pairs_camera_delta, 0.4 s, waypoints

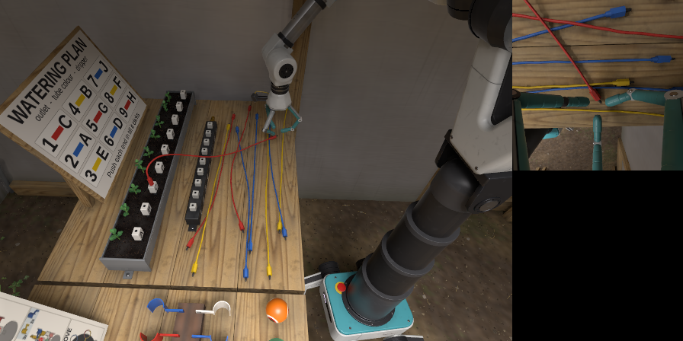R 75 -131 1138, -1 66 76, 55 -63 55, 30, tips 0 -22 167, 18 11 167, -18 10 167. Base. Camera 786, 1 -66 -76

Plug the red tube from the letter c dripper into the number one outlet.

position x=-2 y=+20 z=+14 rotation rx=+0.0 ry=-2.6 rz=-3.1 thumb thumb_x=+0 thumb_y=+0 thumb_z=+0 index index_x=+0 index_y=+0 index_z=+0 middle middle_x=+0 middle_y=+0 middle_z=+0 | base forward=+0 left=+0 turn_left=+0.0
